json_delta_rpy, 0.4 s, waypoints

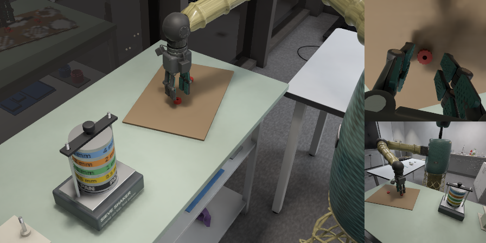R 707 -256 64, -1 0 -100, -54 -84 1, 44. Base. Camera 274 795 860, 28 -72 -64, -93 -37 1

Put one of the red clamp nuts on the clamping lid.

{"arm": {"position": {"x": -0.8, "y": 0.1, "z": -33.8}, "rotation": {"roll": 0.0, "pitch": -0.1, "yaw": 0.0}, "grip": 0.32}, "base": {"forward": 0.2, "left": 0.0, "turn_left": 0.0}}
